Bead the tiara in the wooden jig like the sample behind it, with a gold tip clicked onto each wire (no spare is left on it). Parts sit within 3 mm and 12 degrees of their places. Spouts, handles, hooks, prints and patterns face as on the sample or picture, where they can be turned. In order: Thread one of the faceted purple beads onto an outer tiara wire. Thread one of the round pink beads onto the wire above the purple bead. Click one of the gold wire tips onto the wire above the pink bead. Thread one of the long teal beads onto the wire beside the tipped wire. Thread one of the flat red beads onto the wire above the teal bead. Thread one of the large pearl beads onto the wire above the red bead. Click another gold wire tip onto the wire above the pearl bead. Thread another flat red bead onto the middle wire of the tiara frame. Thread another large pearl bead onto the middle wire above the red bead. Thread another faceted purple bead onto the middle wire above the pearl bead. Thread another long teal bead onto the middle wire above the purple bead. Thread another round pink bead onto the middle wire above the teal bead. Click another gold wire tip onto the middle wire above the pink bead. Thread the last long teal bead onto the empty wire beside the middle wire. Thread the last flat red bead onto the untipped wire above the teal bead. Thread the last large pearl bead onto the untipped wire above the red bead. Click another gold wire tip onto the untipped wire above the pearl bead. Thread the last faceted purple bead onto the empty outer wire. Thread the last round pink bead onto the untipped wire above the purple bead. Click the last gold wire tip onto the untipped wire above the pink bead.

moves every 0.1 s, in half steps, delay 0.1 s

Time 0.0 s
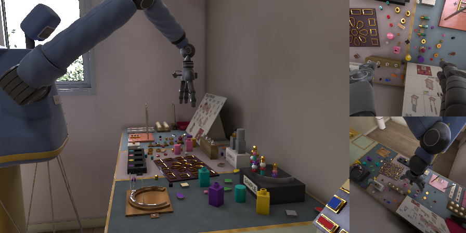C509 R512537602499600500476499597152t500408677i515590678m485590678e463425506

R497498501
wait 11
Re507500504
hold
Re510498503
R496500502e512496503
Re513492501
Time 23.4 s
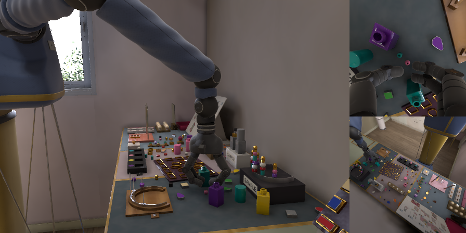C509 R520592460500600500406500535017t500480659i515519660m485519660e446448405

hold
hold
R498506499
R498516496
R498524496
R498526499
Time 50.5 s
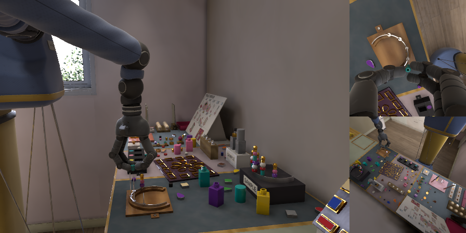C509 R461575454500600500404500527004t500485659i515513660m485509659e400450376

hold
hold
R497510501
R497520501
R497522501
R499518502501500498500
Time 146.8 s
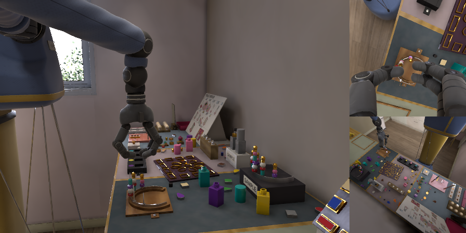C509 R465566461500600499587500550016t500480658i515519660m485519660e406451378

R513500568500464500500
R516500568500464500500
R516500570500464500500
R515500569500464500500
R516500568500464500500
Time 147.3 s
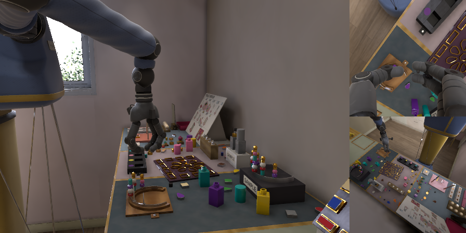C509 R470567479500600499565500576016t500480658i515519660m485519660e424453388

R514498566500464500500e569462544
R514498566500464500500e568454545
R516498575501460498500
R516500575500462500500
R513500568502464501500
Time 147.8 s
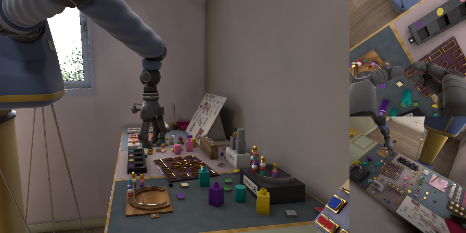C509 R474568497501600499535500594016t500480658i515519660m485519660e443448402

R514498566502464501500
R514500566500464500500e552496550
R516500568500464500500
R515498569500464500500
R515498569500464500500
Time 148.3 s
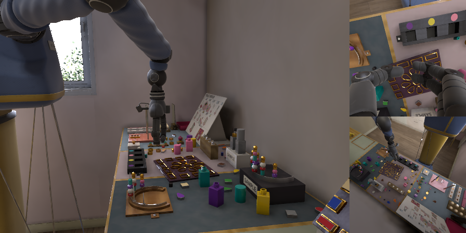C509 R478569515500600500501500600016t500480658i515519660m485519660e458447418

R513500568501464498500
R513500568501464498500
R514500566500464500500e541500560
R516500568500464500500e540496561
R515498569500464500500e538498557
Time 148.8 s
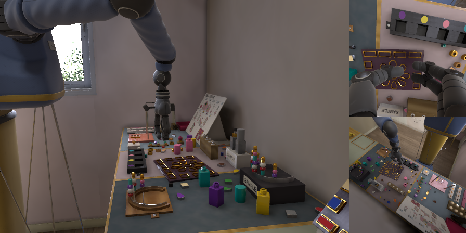C509 R483569534500600500468500595016t500480658i515519660m485519660e470447435

R514498566500464500500e534502557
R514500566501464498500e532502556
R514500566501464498500e529500557
R514500566500464500500e530502560
R514500566500464500500e527498560
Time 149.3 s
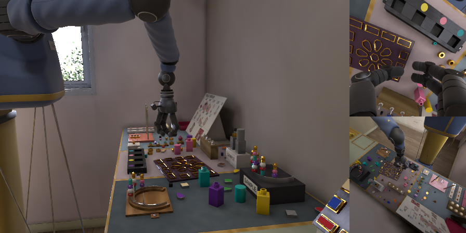C509 R487570551500600500438500578016t500480658i515519660m485519660e479446453

R513500568500464500500
R515498569501464498500
R515498569501464498500
R514500566500464500500
R514500566500464500500
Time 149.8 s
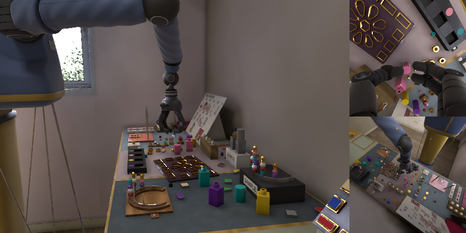C509 R491571570500600500415500552016t500480658i515519660m485519660e485446471

R514500566501464498500
R513500568501464498500e514494562
R513500568500464500500
R516502568500464500500
R516506568501464498500
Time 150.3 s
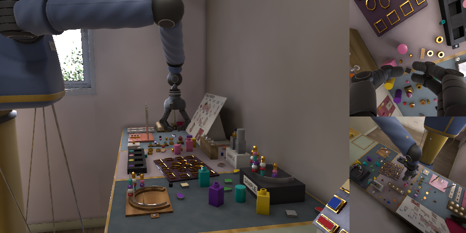C509 R496572588500600500402500521016t500480658i515519660m485519660e488445490

R512510565501464498500
R513516564501464498500
R514524559501466498500
R511534556500468500500e503516565
R508542549500470500500
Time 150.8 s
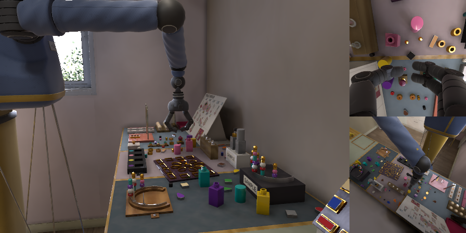C509 R500578604499600500401499488016t500480658i515519660m485519660e490447508

R507550539501476498500
R505554526501482498500
R502546513501488498500
R499536506501492498500
R498518503
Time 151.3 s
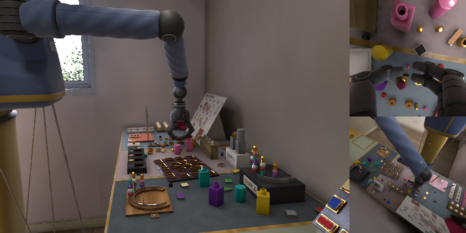C509 R501592611500600500404500472016t500480658i515519660m485519660e489454517

hold
hold
hold
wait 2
R498506499
R498516499
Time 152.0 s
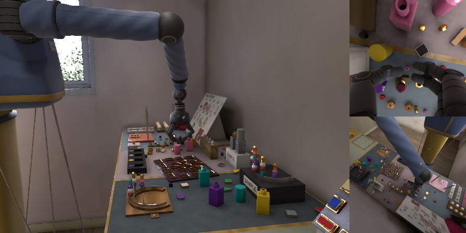C509 R501593611500600500404500472016t500480658i515519660m485519660e489455517

R498522499
R498522499
R497518501
R496512502
hold
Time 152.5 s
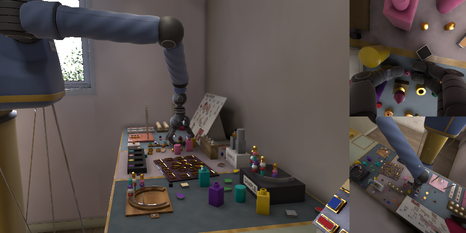C509 R501599610500600500404500472016t500480658i515519660m485519660e489459517

R497500501
Rt500506500i500495500m500496500
hold
Rm500496500
Rt500503500i500496500m500496500
Rt500503501i500496501m500496501
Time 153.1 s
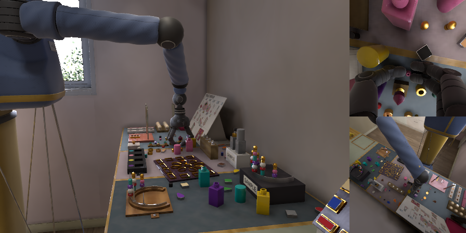C509 R501599610500600500404500472007t500485658i515514660m485515659e489459517

Rt500498500i500496500m500501500
Ri500495500
Rt500500499i500500499m500499500
Rt500503500i500500499m500498500
Rt500503500i500501500
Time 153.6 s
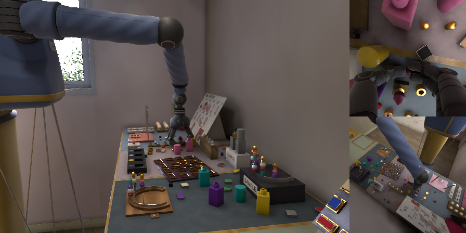C509 R501599610500600500404500472005t500485658i515509659m485515659e489459517

Rm500498500
hold
hold
R497488501
R497476501e501484505
R497466501
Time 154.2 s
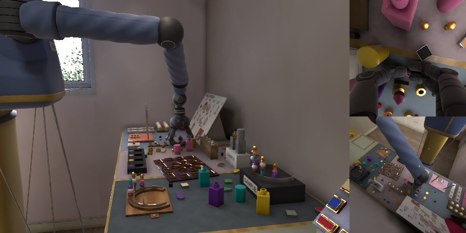C509 R501597610500600500404500472003t500486658i515510659m485514660e489458517

R497456498
R494440487
R491426472
R485426447
R479436425
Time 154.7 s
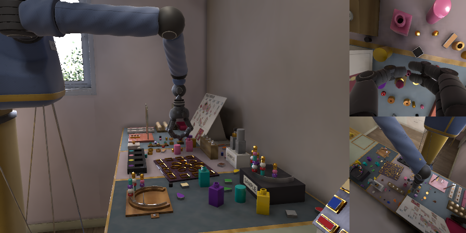C509 R500583605501600500404501472003t500486658i515510659m485514660e490447507

R476452411e495464411
R474468403e491472406
R473480400e487482404
R471488397497502501500
R471492397
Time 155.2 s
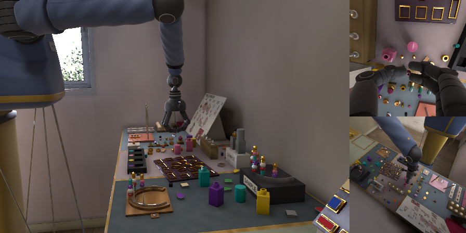C509 R494573580501600501404501472003t500486658i515510659m485514660e487439481

R471492399
R471490399e471492404
R472492398499500502500e466492401
R472492398e461496398
R472492398e455498399
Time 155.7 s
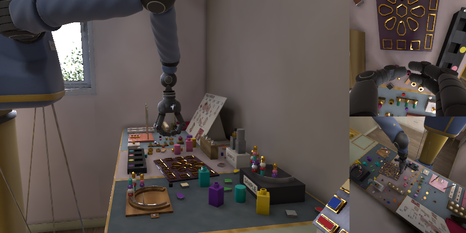C509 R487571552501600500404501473003t500486658i515510659m485514660e479437453

R470492398e452496401
R470492398499502502500e446502403
R473488400e439498399
R472494398e434502403
R471492397e430502407
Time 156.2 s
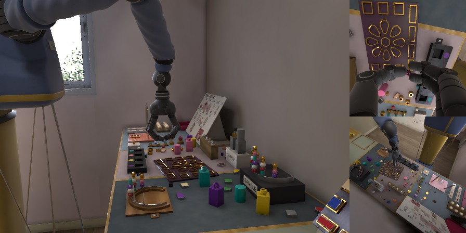C509 R481570523500600501404501473003t500486658i515510659m485514660e463436426

R471490397
R472490398
R471492399
R471492399497502501500e408512415
R471492399e404512419
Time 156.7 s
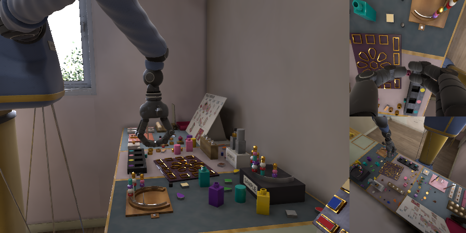C509 R474568495500600501404500474003t500486658i515510659m485514660e440439400

R471490399e399512424
R471490397
R472492398
R471494399m500497499
R474494403
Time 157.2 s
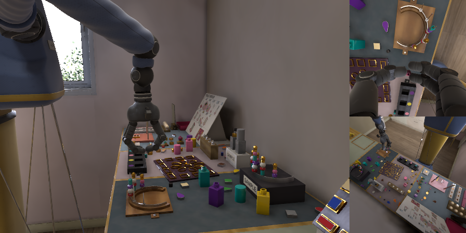C509 R467566467500600500403500474003t500486658i515510659m485514660e410444380

R474496408
R476498416
R478502427498502499500
R483508446
R490512466
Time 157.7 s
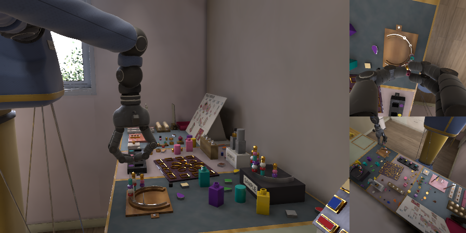C509 R461567444501600500403501475003t500486659i515510659m485514660e387451371

R497506486
R497500498
hold
hold
hold
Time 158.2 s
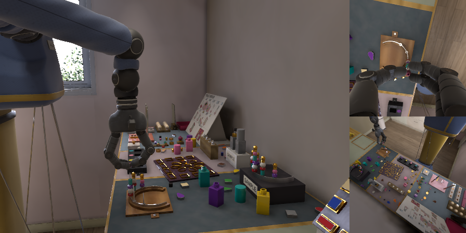C509 R460569440501600500403501475003t500486659i515510659m485514660e386451371

hold
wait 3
R499510506
R499520509
R500522507
R498518503500500500500
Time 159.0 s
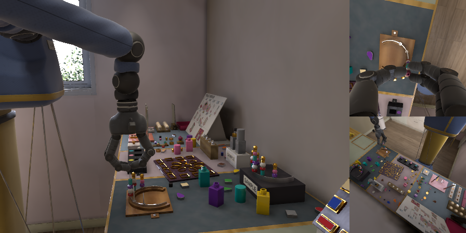C509 R461572441500600500403500475003t500486659i515510659m485514660e388451372

R497516501
R497516501
R498516503
R498514503m500498499
R497508501t500501500m500499500
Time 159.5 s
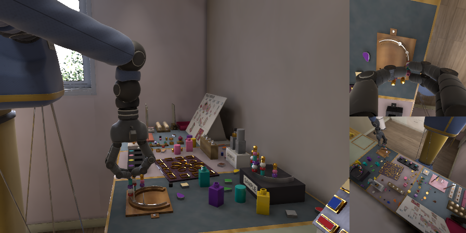C509 R461577442500600500403500475003t500486659i515510659m485514660e390451372

Rt500499500i500501500m500501500
Rt500498500i500503500m500502500
Rt500496500i500504500m500504500
Rt500496500i500504500
Ri500504500m500501500
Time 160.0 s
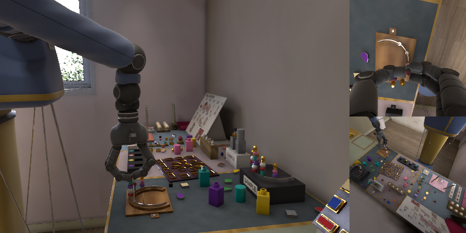C509 R461578441500600500403500475009t500484659i515513659m485516660e390451372

hold
hold
Ri500501501
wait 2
R498482503t500498500i500502500m500502500
R498466503
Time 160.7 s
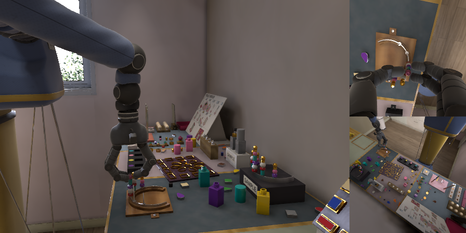C509 R461578441500600500403500475013t500481659i515517660m485517660e390451372

R497444510500498500500t500499500
R494430522
R492440556500494500500
R490462587499490502500
R492488604499486502500
